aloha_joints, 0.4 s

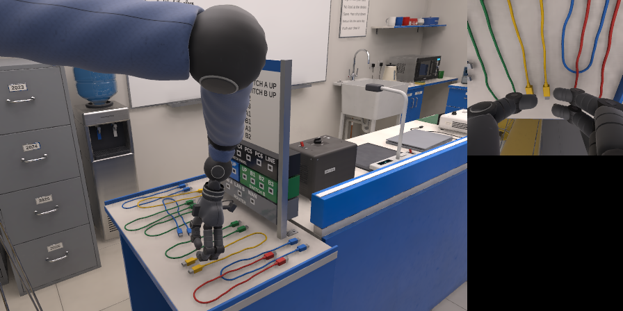R joints 82 47 -119 103 -61 0 -117, 600 -300 858, -22 8 -97, -16 -99 -5, 24, tips 0 -24 158, 15 22 160, -15 22 160. Torso joints 907. Base. Camera 182 -1051 1464, 55 76 -34, 80 -59 -2
[1.439, 0.818, -2.070, 1.801, -1.069, 0.004, -2.035, 0.16, 0.000, -0.024, 0.158, 0.015, 0.022, 0.160, -0.015, 0.022, 0.160, 0.907, 0.000, 0.000, 0.000]

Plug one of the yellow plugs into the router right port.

[1.389, 0.794, -2.078, 1.745, -1.028, -0.016, -2.078, 0.15, 0.000, -0.024, 0.159, 0.015, 0.022, 0.160, -0.015, 0.022, 0.160, 0.907, 0.000, 0.000, 0.000]
